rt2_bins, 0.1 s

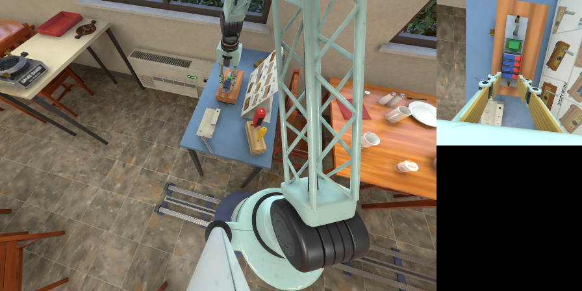R 808 203 107, 0 0 -100, -21 -98 0, 49. Base. Camera 41 214 793, 43 3 -90, 6 -100 0

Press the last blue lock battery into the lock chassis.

0 128 128 128 128 128 128 170 128 128 128
